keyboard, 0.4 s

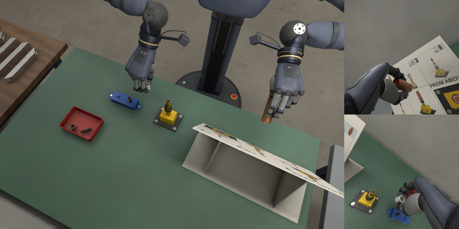R -83 634 434, 0 100 0, -48 0 -88, 12, tips 15 34 125, 23 62 125, 6 61 125, -10 43 56, -22 42 51. L 288 586 313, -10 88 -46, 17 47 86, 20, tips 15 -27 124, 24 -63 125, 7 -61 125, -10 -43 56, -22 -42 51. Camera 830, 0 89 45, 100 0 0

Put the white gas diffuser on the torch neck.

R> d62 r11 s28 x12 middle 0 0 -1 L> x15
